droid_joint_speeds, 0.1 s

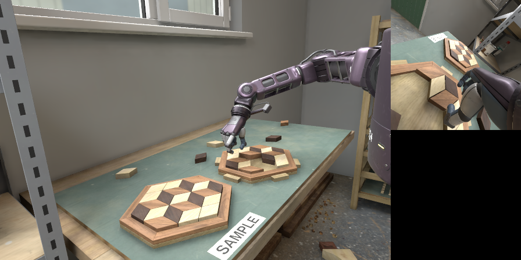R joints 97 79 -115 99 125 -54 -64, 416 -305 65, -5 3 -100, 39 92 1, 27, tips 13 12 91, 13 66 91, 5 37 56, -9 34 50, -18 34 44. Torso joints 590. Base. Camera 250 470 359, 35 -90 -26, -94 -35 -5

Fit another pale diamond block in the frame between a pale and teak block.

[0.19, -0.21, 0.11, -0.19, -0.48, 0.34, 1.37, 0.67, -0.001, 0.012, -0.010, 0.000, 0.000, 0.000, 0.000, 0.003, 0.010, 0.006, -0.006, 0.020, 0.000, 0.000, 0.000, 0.000, 0.000, 0.000, 0.00]
